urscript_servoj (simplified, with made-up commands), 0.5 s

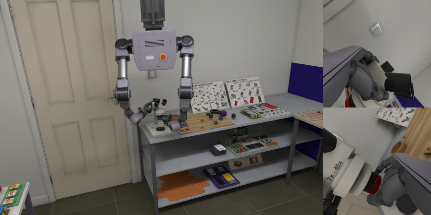R joints -33 -6 62 153 -57 -75, 176 -11 909, 55 83 1, 83 -54 -14, 33, tips 15 13 124, 23 78 126, 5 44 74, -11 40 66, -27 38 59. L joints -41 0 89 138 -63 -63, 170 22 1019, 26 -96 11, -94 -28 -18, 74, tips 15 -5 125, 25 -97 126, 5 -91 126, -12 -43 56, -28 -40 51. Torso joints 762. Base. Camera -1672 -3 1639, 94 -1 -33, -3 -100 -5
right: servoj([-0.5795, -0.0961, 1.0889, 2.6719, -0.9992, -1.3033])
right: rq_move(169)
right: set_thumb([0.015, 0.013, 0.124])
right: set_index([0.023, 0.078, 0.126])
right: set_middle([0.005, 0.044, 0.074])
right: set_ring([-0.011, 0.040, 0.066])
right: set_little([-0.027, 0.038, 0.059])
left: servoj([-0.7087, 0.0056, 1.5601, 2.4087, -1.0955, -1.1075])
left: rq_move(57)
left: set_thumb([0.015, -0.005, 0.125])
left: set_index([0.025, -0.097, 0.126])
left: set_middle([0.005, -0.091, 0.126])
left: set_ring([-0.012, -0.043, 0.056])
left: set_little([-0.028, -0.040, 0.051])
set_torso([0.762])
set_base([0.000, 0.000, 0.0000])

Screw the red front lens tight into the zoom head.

right: servoj([-0.5765, -0.0609, 1.1631, 2.5245, -0.9665, -1.1690])
right: rq_move(223)
right: set_thumb([0.017, 0.041, 0.119])
right: set_index([0.021, 0.051, 0.119])
right: set_middle([0.005, 0.044, 0.071])
right: set_ring([-0.011, 0.040, 0.063])
right: set_little([-0.027, 0.038, 0.057])
left: servoj([-0.7060, 0.0052, 1.5572, 2.4115, -1.0995, -1.1149])
left: rq_move(97)
left: set_thumb([0.017, -0.050, 0.116])
left: set_index([0.027, -0.085, 0.129])
left: set_middle([0.003, -0.066, 0.122])
left: set_ring([-0.012, -0.042, 0.056])
left: set_little([-0.027, -0.039, 0.051])
